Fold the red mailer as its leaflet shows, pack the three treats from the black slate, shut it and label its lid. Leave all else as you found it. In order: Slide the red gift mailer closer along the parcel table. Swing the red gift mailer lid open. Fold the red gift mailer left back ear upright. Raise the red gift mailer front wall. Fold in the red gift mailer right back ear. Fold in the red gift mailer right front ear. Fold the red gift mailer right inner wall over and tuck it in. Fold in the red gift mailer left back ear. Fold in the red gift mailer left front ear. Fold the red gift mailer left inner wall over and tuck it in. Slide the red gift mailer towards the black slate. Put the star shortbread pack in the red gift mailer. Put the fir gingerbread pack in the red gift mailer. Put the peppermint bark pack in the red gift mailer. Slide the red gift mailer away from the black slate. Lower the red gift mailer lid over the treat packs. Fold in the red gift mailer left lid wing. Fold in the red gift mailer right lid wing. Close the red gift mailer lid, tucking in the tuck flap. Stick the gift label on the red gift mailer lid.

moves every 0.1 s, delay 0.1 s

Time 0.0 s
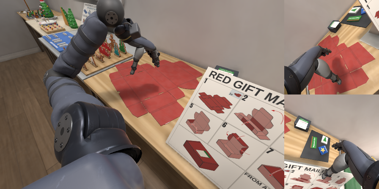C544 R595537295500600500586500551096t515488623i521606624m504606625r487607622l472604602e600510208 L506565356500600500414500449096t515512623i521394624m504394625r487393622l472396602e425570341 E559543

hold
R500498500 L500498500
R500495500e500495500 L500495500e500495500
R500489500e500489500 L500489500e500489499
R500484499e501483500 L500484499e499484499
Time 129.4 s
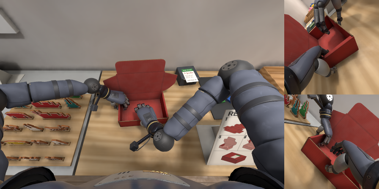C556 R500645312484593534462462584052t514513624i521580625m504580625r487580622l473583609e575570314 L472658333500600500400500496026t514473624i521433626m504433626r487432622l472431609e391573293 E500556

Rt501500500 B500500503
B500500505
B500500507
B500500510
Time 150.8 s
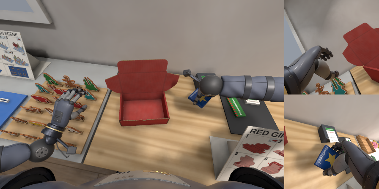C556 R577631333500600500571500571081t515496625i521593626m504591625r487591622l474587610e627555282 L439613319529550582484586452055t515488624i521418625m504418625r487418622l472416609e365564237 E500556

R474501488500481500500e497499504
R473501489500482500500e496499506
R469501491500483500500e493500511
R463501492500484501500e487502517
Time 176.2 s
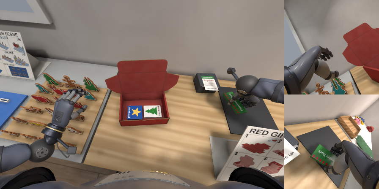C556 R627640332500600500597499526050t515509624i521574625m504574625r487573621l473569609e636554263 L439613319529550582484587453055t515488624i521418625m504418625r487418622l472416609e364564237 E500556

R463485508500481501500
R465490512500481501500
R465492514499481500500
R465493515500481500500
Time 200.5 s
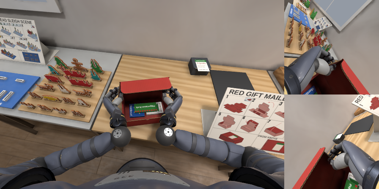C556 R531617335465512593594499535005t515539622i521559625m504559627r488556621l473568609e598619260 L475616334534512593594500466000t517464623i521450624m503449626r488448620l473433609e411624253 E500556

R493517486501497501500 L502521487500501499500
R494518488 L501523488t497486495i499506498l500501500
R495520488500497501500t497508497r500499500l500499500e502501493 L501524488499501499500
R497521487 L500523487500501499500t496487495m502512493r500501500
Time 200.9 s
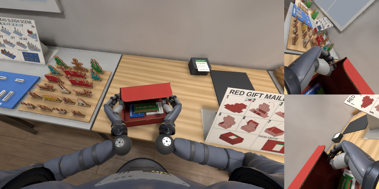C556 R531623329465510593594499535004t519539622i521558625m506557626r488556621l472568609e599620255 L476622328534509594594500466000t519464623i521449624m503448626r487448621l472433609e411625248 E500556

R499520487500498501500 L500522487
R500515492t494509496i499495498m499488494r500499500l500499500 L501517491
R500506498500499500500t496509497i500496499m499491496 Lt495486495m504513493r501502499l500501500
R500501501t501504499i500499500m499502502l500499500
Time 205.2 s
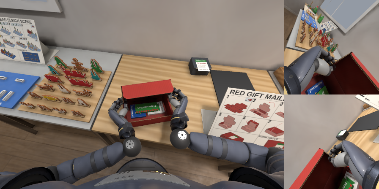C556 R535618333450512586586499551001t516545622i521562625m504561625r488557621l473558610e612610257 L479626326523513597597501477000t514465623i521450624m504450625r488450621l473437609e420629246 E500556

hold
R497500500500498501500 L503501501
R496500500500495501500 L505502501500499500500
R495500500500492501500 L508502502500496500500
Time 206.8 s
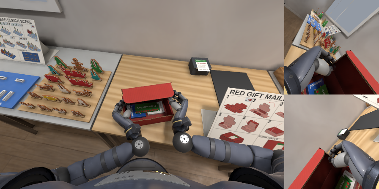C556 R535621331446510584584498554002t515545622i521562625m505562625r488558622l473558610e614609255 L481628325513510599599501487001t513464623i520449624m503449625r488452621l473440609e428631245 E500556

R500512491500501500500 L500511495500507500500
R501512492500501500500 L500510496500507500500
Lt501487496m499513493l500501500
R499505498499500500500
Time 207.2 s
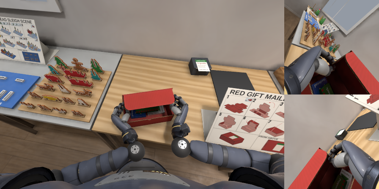C556 R537625328449509585586498552001t515544622i521561625m505560625r488556621l473558610e613611253 L480632323520508598598502480001t513465623i520449624m506449626r487452621l472441609e424630243 E500556

hold
Lt501486495i500504499m496511493l500501500
Lt501489497i500503499m496509495r500501500
L503501500t501497499i500502499m500503498
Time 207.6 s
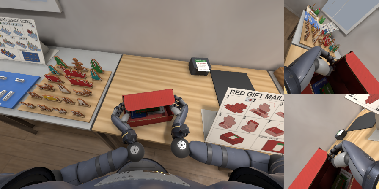C556 R537625327449509586586498551001t515544623i521561625m505560625r488556621l473558610e613611252 L480632323520508598598502480001t513465623i521449624m506449626r487452621l472442609e423630243 E500556

Lt500501500i500500499m503499500r500499500l500499500
Lt500503500i500499499m503498500r500498499l500497500
Lt500503500i500498500m502497500r500496500l500495500
Lt500504500i500497500m502496500r500496500l500495500
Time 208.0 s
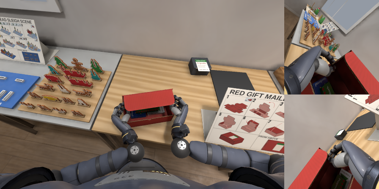C556 R537625327449509586586498551001t515544623i521561625m505560625r488556621l473558610e613611252 L481632323521509597598501479006t514467623i521447624m508446626r487450621l472440609e423630243 E500556

Lt501512501i500484501m501488500r500480501l501490500
Lt501520501i500476501m499476501r500476501l500485501
Lt501518501i500467499m498481500l501483500
Lt501509500i499481499m497489498r501488500l500487499
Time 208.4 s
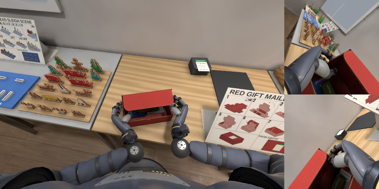C556 R536625327449509586586498551000t515544623i521560625m505559625r488556621l473558610e613611252 L481632323522509597598501478041t514483624i522427625m509427627r487428622l472426610e423630243 E500556

Li499495500m498494498r500492499
Li500504501r500494499
Li500504501m498498500
hold
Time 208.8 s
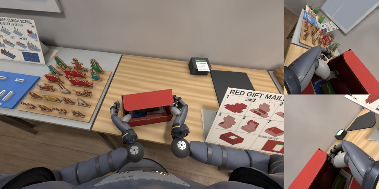C556 R536625327449509586586498551000t515544623i521560625m505559625r488556621l473558610e613611252 L481632323522509597598501478055t515488624i521417625m506418625r487418621l472416609e423630243 E500556

hold
Lm499500500
L500500499
L500499489
L500498479
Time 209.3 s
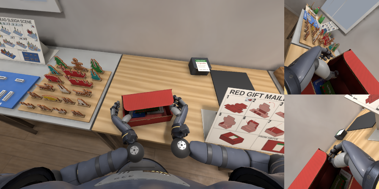C556 R536625327449509586586498551000t515544623i521560625m505559625r488556621l473558610e613611252 L481632322522509597598501478055t515488624i521418625m504418625r487418621l472416609e423630243 E500556

L495497475
Rt502513495i500491497m500494497r500498499 L488496476
L472495480
L461493485501501500500
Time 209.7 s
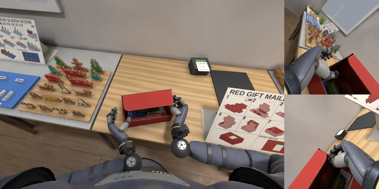C556 R536625327449509586586498551000t515544623i521559625m505559625r487556621l473558610e613611252 L477630312522509597598501478055t515488624i521418625m504418625r487418621l472416609e419629237 E500556

R499504498 L469493492502507504500e456479497
R500507496500500501500 L483493498502512509500
R501510495 L491492502503515512500
R502510495500499500500 L493492502503515512500
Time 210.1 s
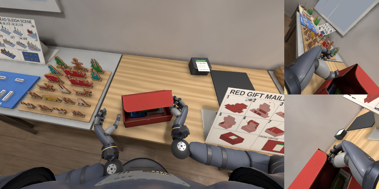C556 R537626326449508586586498551000t515544623i522559625m504559624r487557621l473558610e613611252 L467627309533509594594510466055t515488624i521418625m504418625r487418621l472416609e402621234 E500556

R502510496500499500500 L493491502504515512500
R501509497 L493491502504515512500
R500507497 L493492502503516512500
L493492502503516511500
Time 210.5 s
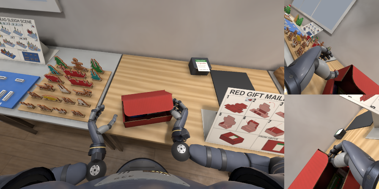C556 R537629325448507585586498552000t515544623i522558624m504558624r487557621l473558610e613611250 L464624309552512585580528447055t515488624i521418625m504418625r487418621l472416609e388610237 E500556

L493492502503515511500
L493491502503515511500
L493491502503515512500
R500502500 L493491502503515512500
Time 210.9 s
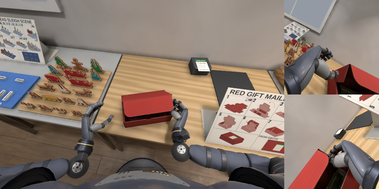C556 R537629325448507585586498552000t515544623i522558624m504558624r487557621l473558610e613611250 L462620310567519572560543433055t515488624i521418625m504418625r487418621l472416609e376595240 E500556

L493491503503515511500
L493491503503516511500
L493491503503516512500
L494491503503515512500
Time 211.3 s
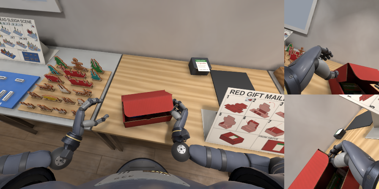C556 R537629325448507585586498552000t515544623i522558624m504558624r487557621l473558610e613611250 L460617310578529556534555424055t515488624i521418625m504418625r487418621l472416609e369579242 E500556

L494491503503515512500
L494490503504515511500
L494490503504515511500
L495490502503515511500
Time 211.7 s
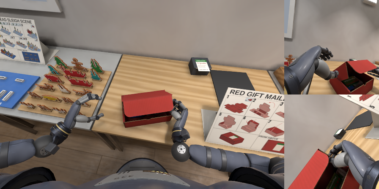C556 R537629325448507585586498552000t515544623i522558624m504558624r487557621l473558610e613611250 L457613310583540540507563422055t515488624i521418625m504418625r487418621l472416609e365565242 E500556

L495491503503515512500
L496493504503515512500
L501496507505515512500
L506501510506514512500
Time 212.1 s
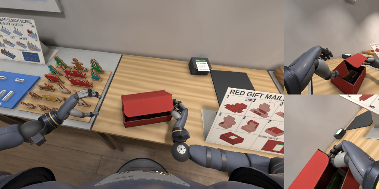C556 R537629325448507585586498552000t515544623i522558624m504558624r487557621l473558610e613611250 L456610311581553523478565427055t515488624i521418625m504418625r487418621l472416609e364557240 E500556

L511506514508513511500
L515509517509512511500
L516510518510512512500
L515510519510512512500
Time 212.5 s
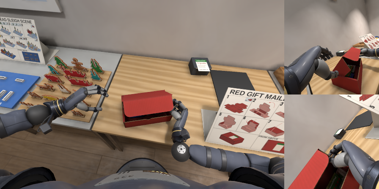C556 R537629325448507585586498552000t515544623i522558624m504558624r487557621l473558610e613611250 L461613317575565515454567442055t515488624i521418625m504418625r487418621l472416609e365563245 E500556

R500502500500500500500 L514509520510512512500
L514509520510512512500
L514509521510512512500
L514509521509512512500
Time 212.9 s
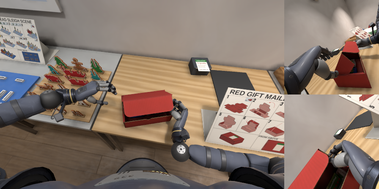C556 R537629325449507586586497552000t515544623i522558624m504558624r487557621l473558610e613612250 L466618325565575513434564462055t515488624i521418625m504418625r487418621l472416609e368570256 E500556

L518509518508510511500
Rt502514495i499493498m500496498r501497499 L523509511507508509500e513501530
L524511498504505505500e510503520
L521512488e505505508
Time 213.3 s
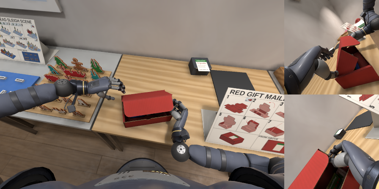C556 R537629325449507586586497552000t515544623i521558625m504558624r488557621l473558610e613612250 L474622332556582514421557479055t515488624i521418625m504418625r487418621l472416609e374571270 E500556

L512508489
hold
Rt502515494m500495498l500499500 L500500500
hold
Rt502511496i500494498m500496499
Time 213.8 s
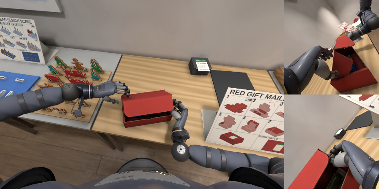C556 R537629325449507586586497552000t516544624i521558625m504558624r488557621l473557610e613612250 L479625328555582514420557480055t515488624i521418625m504418625r487418621l472416609e375573272 E500556

Rt500504499i500498500m500499500r500499500
Rt500499500i500501500m500501500r500501500l500502500
Rt500498500i500502500m500502500r500502500l500503500
Rt500497500i500503500m500504500r500504500l500505500
Rt500496500i500504500m500504500r500505500l500505500
Rt500484500i500512500m500512500r500511500l501509500
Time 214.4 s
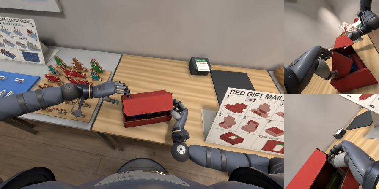C556 R537630325449507585586498552006t516540624i522561625m504562625r488560621l473561610e613612250 L479625328555582514420557480055t515488624i521418625m504418625r487418621l472416609e375573272 E500556

Rt499478500i499518500m500517500r500513500l500515500
Rt499481500i499512500m500513500r500512500l500512500
Rm500505500r500509500l500510499
hold
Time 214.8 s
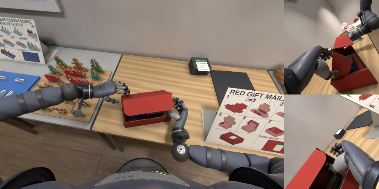C556 R537630325448507585586498552044t515519624i521578625m504578625r488574621l473576610e613612250 L479625328555582514420557480055t515488624i521418625m504418625r487418621l472416609e375573272 E500556

Rl500503500
Li501501500
hold
R500500498
R502500490
R506499482e508494493
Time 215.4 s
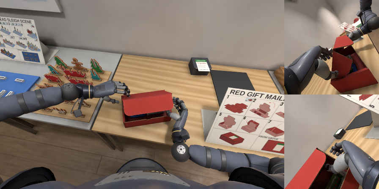C556 R537630324448507585586498552046t515517624i521578625m504577625r488578621l473580609e613612250 L479625328555582514420557480055t515488624i521418625m504418625r487418621l472416609e375573272 E500556

R514498481e513489492
R522497485e519483491
R532496491e525475491 Li500502501
R537495496501500499500 L501501499
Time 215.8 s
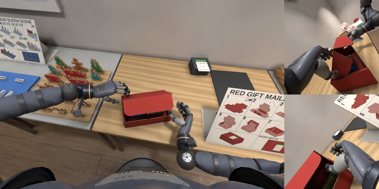C556 R543629317448507585586498552046t515517624i521578625m504577625r488578621l473580609e618607246 L479625328555582514420557480055t515488624i521418625m504418625r487418621l472416609e375573272 E500556

R523495496503497493500 L500503497
R505496494506495487500 L499506494i500502500
R495497492508494484500 L498508493
R493497492509494484500 L498507493
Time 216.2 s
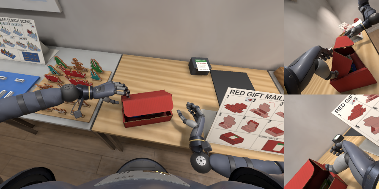C556 R552627315446509584583487555046t515517624i521578625m504577625r488578621l473580609e626598244 L478626327555582514420557480055t515488624i521417626m504418625r487418621l472416609e375573271 E500556

R493496492509494484500 L499504496
R494496492509494484500 L499502498i500505499
R494497491509493484500
R494497491508493484500
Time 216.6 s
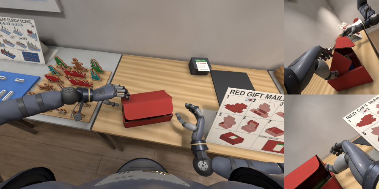C556 R549626311441512580571461558046t515517624i521578625m504577625r488578621l473580609e627596243 L478627325556582514421557480056t515488624i521416626m504418625r487418621l472416609e374574270 E500556

R494496492508494484500 Li501505500
R493496492509494484500 Li501506500
R493496492509493483500
R494496491508493483500 Li501506500
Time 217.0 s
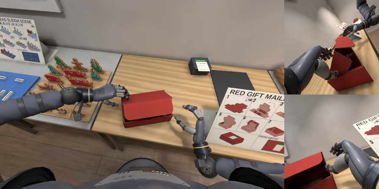C556 R546625308437517576553438558046t515517624i521578625m504577625r488578621l473580609e629594243 L478627325555582514420557480055t515488624i521417625m504418625r487418621l472416609e374574270 E500556

R492496491508494484500e504491503
R488496490508496484500e502495503 Li501506500
R481496489507499483500e498503501
R475495487506502483500
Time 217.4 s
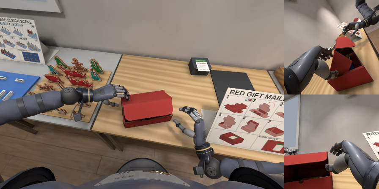C556 R542624303436524573531421553046t515517624i521578625m504577625r488578621l473580609e631590244 L478628325555582514420557480055t515488624i521418625m504418625r487418621l472416609e374574270 E500556

R470495485505505483500
R468495485505507483500
R467496487504507483500
R465498490503508483500
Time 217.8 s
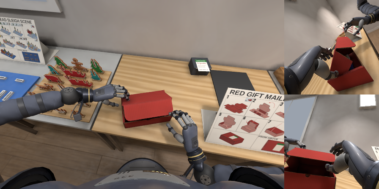C556 R531622298449533579512411545046t515517624i521578625m504577625r488578621l473580609e626598242 L478628325555582514420557480054t515488624i522419625m504418625r487418621l472416609e374574270 E500556

R461501497503510485500e464541497 Li500504499
R458504504502512486500e452546498
R455506509501514487500e442546497 L500501500i499504500
R456508511500514488500e438540496
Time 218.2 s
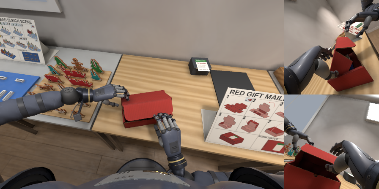C556 R515622297469539587498409541046t515517624i521578625m504577625r488578621l473580609e611615240 L478627325555582514420557480054t515488624i521419625m504418625r487418621l472416609e374574270 E500556

R471509511499509492500 Li500503500
R489511510
R499514508 Li500502500
R501516505 L502501499i500502500
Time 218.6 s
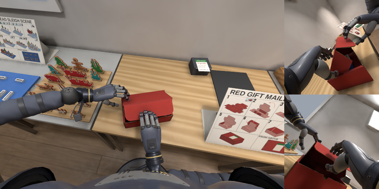C556 R504626301487543589493410542046t515517624i521578625m504577625r488578621l473580609e593626240 L478628325556582514421557480054t515488624i521420625m504418625r487418621l472416609e375574270 E500556

R500517504
R499518505m500499501 L500501499i501500500
R499518506 L500503498i501499500
R499517508 L501505496
